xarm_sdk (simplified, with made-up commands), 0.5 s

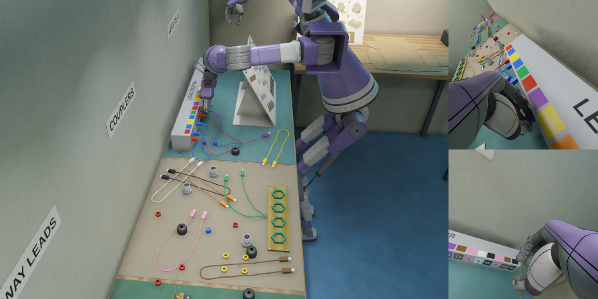R 431 -240 333, 1 0 -100, 94 -34 1, 23, tips 15 28 124, 24 65 125, 6 66 125, -10 40 66. L 531 124 56, 2 0 -100, -3 -100 0, 8, tips 15 -36 124, 23 -59 125, 6 -58 125, -10 -43 56. Base. Camera 282 1612 966, 9 -79 -60, -99 -10 -1
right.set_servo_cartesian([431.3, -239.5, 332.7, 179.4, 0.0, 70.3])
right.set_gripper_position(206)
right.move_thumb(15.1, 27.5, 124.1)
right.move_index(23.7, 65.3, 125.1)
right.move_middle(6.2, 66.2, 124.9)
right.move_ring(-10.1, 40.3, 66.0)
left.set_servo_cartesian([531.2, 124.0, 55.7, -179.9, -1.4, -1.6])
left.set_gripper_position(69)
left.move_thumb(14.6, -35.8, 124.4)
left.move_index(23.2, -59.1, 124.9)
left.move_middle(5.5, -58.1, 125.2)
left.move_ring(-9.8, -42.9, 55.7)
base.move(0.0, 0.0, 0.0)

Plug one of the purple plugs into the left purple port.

right.set_servo_cartesian([431.5, -239.3, 332.6, 179.4, 0.0, 70.3])
right.set_gripper_position(205)
right.move_thumb(15.2, 27.5, 124.1)
right.move_middle(6.7, 66.1, 125.1)
right.move_ring(-10.3, 40.3, 66.0)
left.set_servo_cartesian([536.3, 124.6, 53.9, -179.8, -7.1, -1.6])
left.set_gripper_position(0)
left.move_thumb(15.9, -54.8, 117.4)
left.move_index(21.9, -50.1, 121.8)
left.move_middle(5.2, -47.5, 120.3)
left.move_ring(-9.8, -43.0, 55.6)
